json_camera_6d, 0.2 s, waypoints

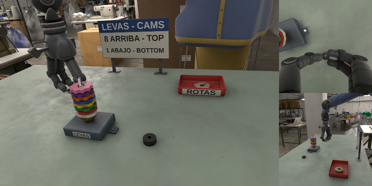R -219 -11 610, 7 88 46, -78 -24 58, 11, tips 0 -19 159, 15 14 161, -15 15 160. Camera 315, -8 -89 -46
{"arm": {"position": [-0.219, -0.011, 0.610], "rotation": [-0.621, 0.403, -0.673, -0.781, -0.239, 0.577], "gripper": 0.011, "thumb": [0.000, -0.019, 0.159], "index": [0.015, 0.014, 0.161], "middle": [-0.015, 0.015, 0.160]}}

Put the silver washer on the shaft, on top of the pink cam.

{"arm": {"position": [-0.219, -0.055, 0.581], "rotation": [-0.621, 0.401, -0.674, -0.782, -0.262, 0.565], "gripper": 0.000, "thumb": [0.000, -0.010, 0.155], "index": [0.015, 0.007, 0.157], "middle": [-0.015, 0.009, 0.157]}}
